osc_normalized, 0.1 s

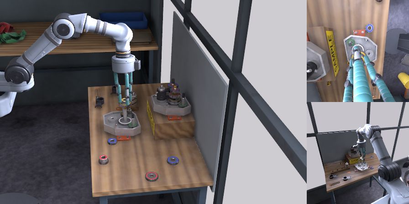R 661 -107 162, 3 -15 -99, -77 -64 8, 37. Base. Camera 519 -1633 1020, 15 86 -49, 99 -16 2

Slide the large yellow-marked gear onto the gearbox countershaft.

[0.000, 0.000, -0.019, -0.010, 0.011, 0.000, 0.56, 0.000, 0.000, 0.000]
